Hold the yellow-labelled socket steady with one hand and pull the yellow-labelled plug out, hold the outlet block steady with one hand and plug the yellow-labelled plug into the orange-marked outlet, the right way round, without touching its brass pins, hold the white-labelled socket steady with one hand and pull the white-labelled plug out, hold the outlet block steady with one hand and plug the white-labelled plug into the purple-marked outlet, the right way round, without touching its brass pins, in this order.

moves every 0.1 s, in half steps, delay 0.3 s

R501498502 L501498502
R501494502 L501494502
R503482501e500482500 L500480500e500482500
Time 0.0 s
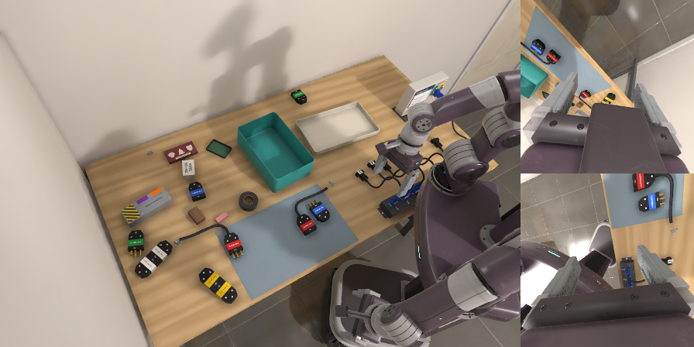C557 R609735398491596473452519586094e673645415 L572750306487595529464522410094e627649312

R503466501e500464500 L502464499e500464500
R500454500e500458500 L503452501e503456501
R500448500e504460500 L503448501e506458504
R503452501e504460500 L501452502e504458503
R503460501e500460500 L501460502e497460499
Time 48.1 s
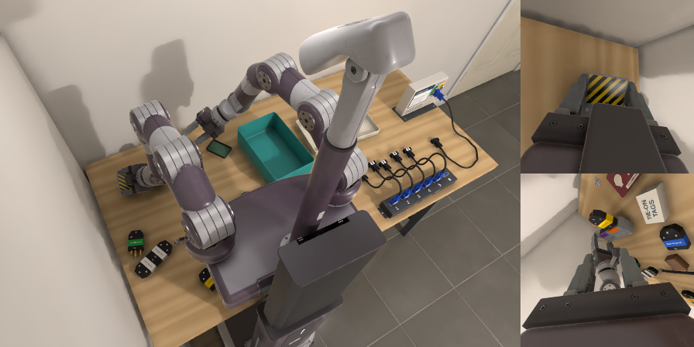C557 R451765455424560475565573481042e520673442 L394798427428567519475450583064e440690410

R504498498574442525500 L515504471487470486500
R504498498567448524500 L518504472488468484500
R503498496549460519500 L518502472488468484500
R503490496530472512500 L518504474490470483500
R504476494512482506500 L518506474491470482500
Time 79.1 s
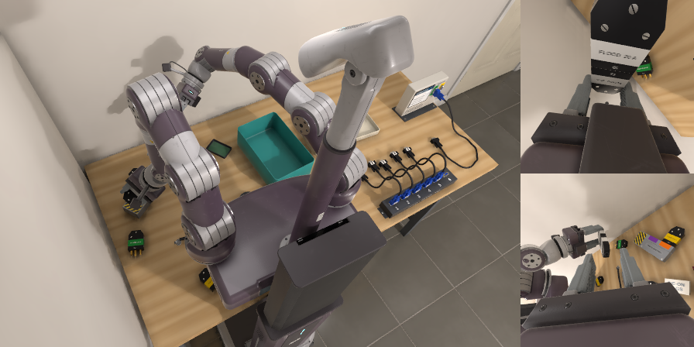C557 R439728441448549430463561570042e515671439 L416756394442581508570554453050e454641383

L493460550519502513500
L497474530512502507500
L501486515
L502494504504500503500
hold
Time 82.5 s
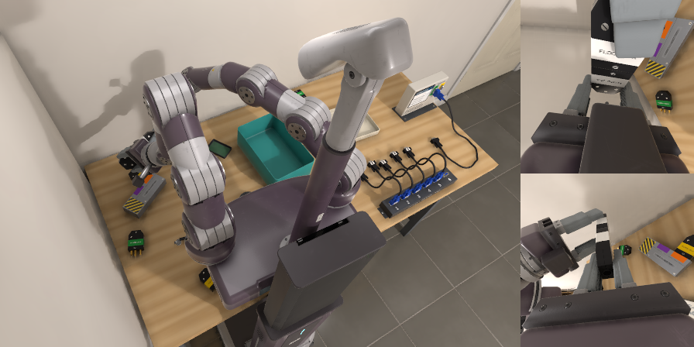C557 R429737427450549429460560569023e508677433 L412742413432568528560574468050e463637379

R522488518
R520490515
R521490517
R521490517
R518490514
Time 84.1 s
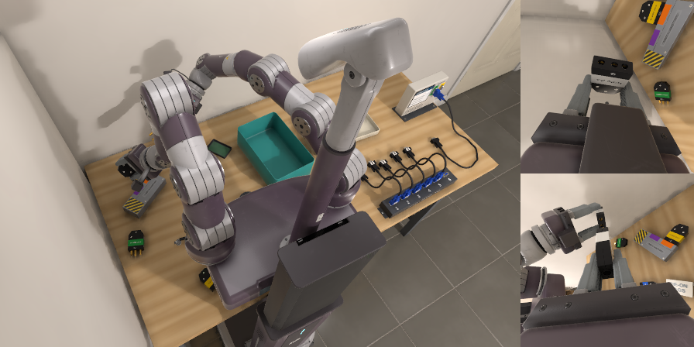C557 R441733439449550430462560571023e515672439 L412746407433572521563569464049e461638380

R534554524512528479500 L516562417471500481500
R535556523512530479500 L517564419469498482500
R534554521512528479500 L518566421470498483500
R534550519513526481500 L518570421473500484500
R531544518512524483500 L515570424474500483500
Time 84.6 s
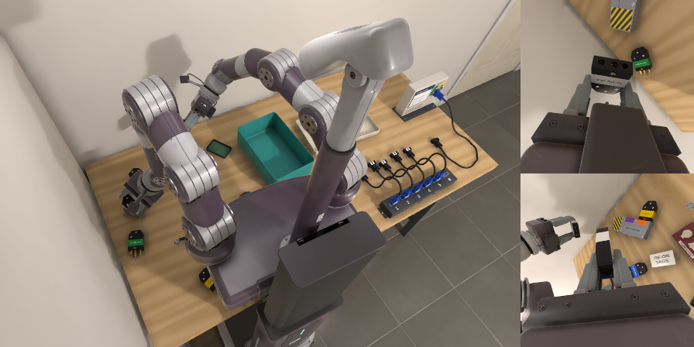C557 R451745447444564447489558581023e521667438 L416762386447585501572546448049e451644382

R524534513507518486500 L516574426473500484500
R515520508505512491500 L516574431473500486500
R509510505 L515574438478500486500
L512572450481500489500
L510568464488500493500
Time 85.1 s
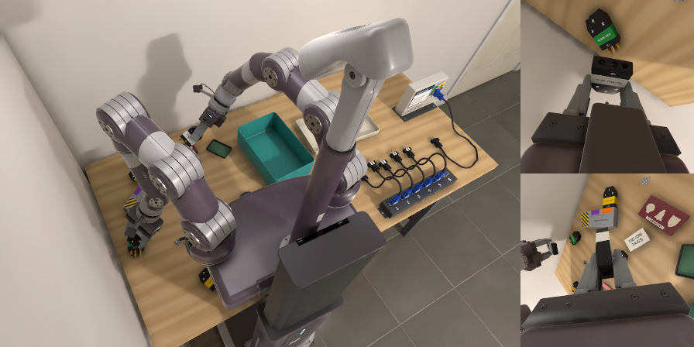C557 R458758452445577467518550585023e523665437 L420783365462589477578518440049e433663387

R504496498500500500500 L507562477492500497500
L504548489
R502498499 L503534496500500500500
L503518501
L503508501
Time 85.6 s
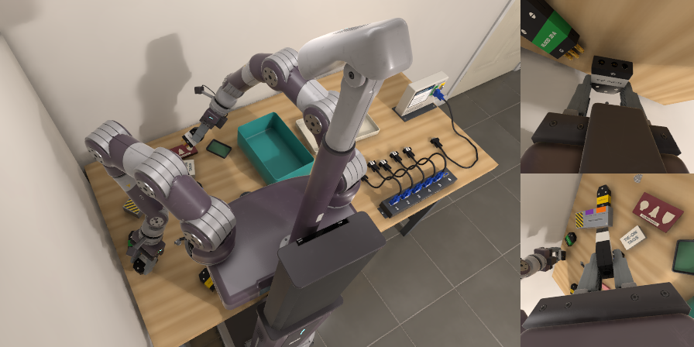C557 R459760453446578469522548585023e523665436 L422803353470588463579501438049e421687388

hold
hold
L502498499
Le512494497
hold
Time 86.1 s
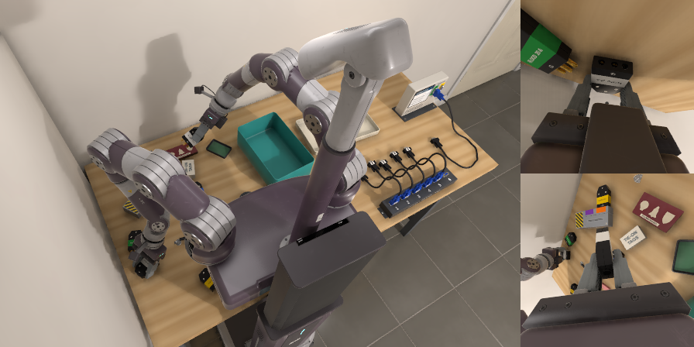C557 R459760453446578469521548585023e523665436 L422809352470588463579501439049e420693388

hold
L502498499500500500516
hold
hold
hold
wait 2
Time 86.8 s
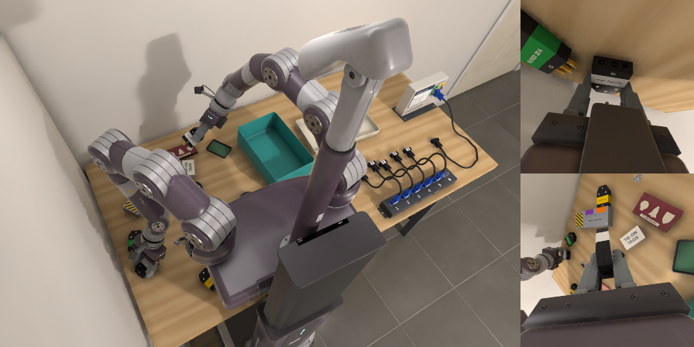C557 R459760453446578469521548585023e523665436 L422809352470588462579500438049e420693388

L502496499
L502488499
L503478501
L505458506
L506440513501498502500
L505436524502490504500
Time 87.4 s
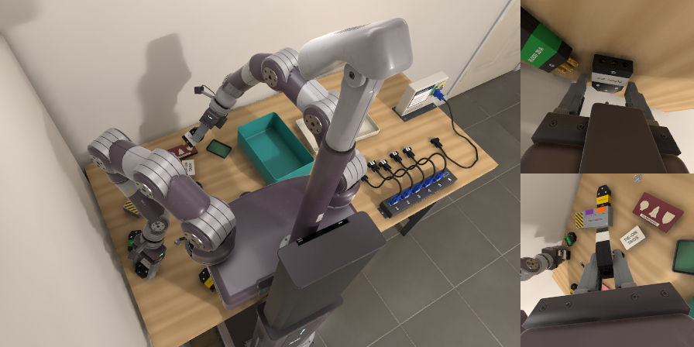C557 R459760453446578469521548585023e523665436 L422808352470588463579500438065e420692388

L499442536503484505511
L492458548504476509500
L485476558506470513521
L482488564509468514500
L482494564509466514500
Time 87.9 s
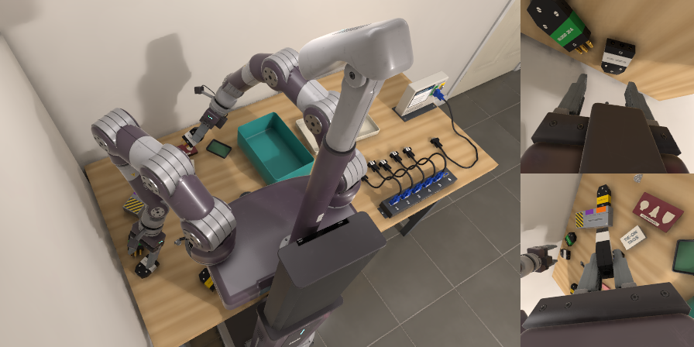C557 R459760453446578469521548585023e523665436 L422793358470588462582504444067e427675391

L481496562509466514500
L483496561509468514500
L484498563510468511500
L482498564510466511500
L481498562509466514500
